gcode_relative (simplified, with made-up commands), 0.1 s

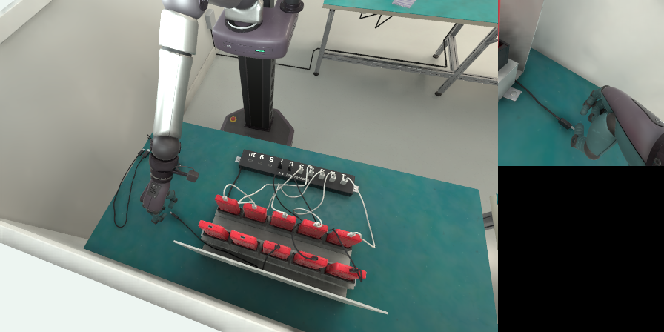R 758 -60 46, 9 0 -100, 97 -21 9, 8, tips 18 31 106, 18 63 108, 6 44 74, -10 40 66, -21 39 59. Base. Camera 868 287 754, -42 -18 -89, -28 96 -6

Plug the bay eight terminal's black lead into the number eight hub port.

G91 G1 X0.3 Y3.2 Z-11.2 A0.0 B0.1 C-0.6 S7.7
